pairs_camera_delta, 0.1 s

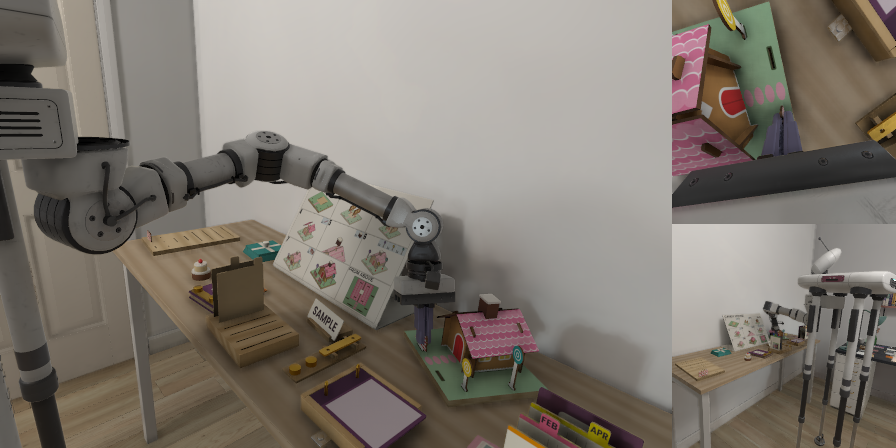R 175 226 799, 1 100 8, -98 2 -19, 2. Base. Camera 1301, 4 -96 -29

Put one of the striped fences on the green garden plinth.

position x=+0 y=+4 z=+1 grip=-2 | base forward=+0 left=+0 turn_left=+0.0
